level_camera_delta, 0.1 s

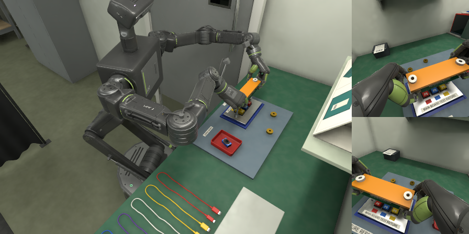R 256 680 736, 29 88 37, 78 0 -63, 23, tips 15 20 124, 16 71 126, 6 45 63, -10 42 56, -22 42 51. L 359 679 863, -30 88 -36, -78 0 63, 24, tips 15 -19 124, 15 -71 126, 6 -45 62, -10 -43 55, -22 -42 50. Base. Camera 804, -3 72 70, 100 4 0

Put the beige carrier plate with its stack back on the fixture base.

R500502500500500500485t501514497i502485497m500500500r500500500l500500500 L500503500500500500485t501486497i502514497m500500500r500500500l500500500 B500500500
